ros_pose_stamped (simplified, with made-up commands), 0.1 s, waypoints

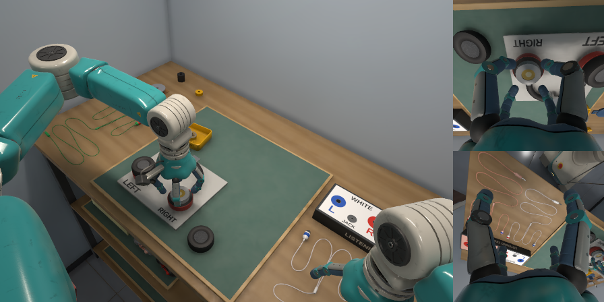R 457 -155 977, 0 0 -100, 0 100 0, 126, tips 0 -73 123, 72 0 123, 0 72 123, -72 0 123. L 390 259 874, 0 0 -100, -86 52 0, 56, tips 0 35 123, 34 0 123, 0 -35 123, -35 0 123. Base. Camera 196 -171 1458, 43 57 -70, 82 -57 5
right_pose: {position: {x: 0.4569, y: -0.1553, z: 0.9770}, orientation: {x: 0.001, y: -1.000, z: 0.000, w: 0.001}}
right_gripper: {position: 0.1261}
right_thumb: {thumb_x: 0.0000, thumb_y: -0.0726, thumb_z: 0.1232}
right_index: {index_x: 0.0724, index_y: 0.0000, index_z: 0.1233}
right_middle: {middle_x: 0.0000, middle_y: 0.0724, middle_z: 0.1233}
right_ring: {ring_x: -0.0724, ring_y: 0.0000, ring_z: 0.1233}
left_pose: {position: {x: 0.3901, y: 0.2591, z: 0.8740}, orientation: {x: 0.492, y: -0.871, z: -0.001, w: 0.001}}
left_gripper: {position: 0.0561}
left_thumb: {thumb_x: 0.0000, thumb_y: 0.0347, thumb_z: 0.1231}
left_index: {index_x: 0.0344, index_y: 0.0000, index_z: 0.1230}
left_middle: {middle_x: 0.0000, middle_y: -0.0348, middle_z: 0.1234}
left_ring: {ring_x: -0.0347, ring_y: 0.0000, ring_z: 0.1232}
base: {forward: 0.0000, left: 0.0000, turn_left: 0.000}

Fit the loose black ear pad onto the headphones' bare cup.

right_pose: {position: {x: 0.4575, y: -0.1555, z: 0.9767}, orientation: {x: 0.001, y: -1.000, z: 0.000, w: 0.000}}
left_pose: {position: {x: 0.3892, y: 0.2392, z: 0.8857}, orientation: {x: 0.490, y: -0.872, z: -0.001, w: 0.001}}
left_gripper: {position: 0.0759}
left_thumb: {thumb_x: 0.0000, thumb_y: 0.0450, thumb_z: 0.1231}
left_index: {index_x: 0.0449, index_y: 0.0000, index_z: 0.1230}
left_middle: {middle_x: 0.0000, middle_y: -0.0443, middle_z: 0.1234}
left_ring: {ring_x: -0.0452, ring_y: 0.0000, ring_z: 0.1231}
base: {forward: 0.0001, left: 0.0001, turn_left: -0.001}
